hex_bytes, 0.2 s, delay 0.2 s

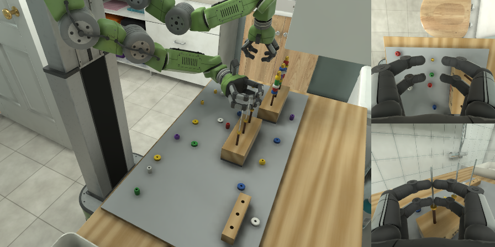R 218 501 697, 47 2 -88, -88 0 -47, 1, tips 18 -10 130, 18 8 130, -18 8 130, -18 -9 130. L 291 500 1004, 14 96 26, 88 0 -47, 26, tips 18 21 131, 18 -21 131, -18 -21 131, -18 21 131. Base. Camera 649, 0 64 77, 100 0 0

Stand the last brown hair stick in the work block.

800800800800800800EA28007DC80080082C8008008278008007D9800800800800800800800CAD800800800800800800800800800800800800800800800
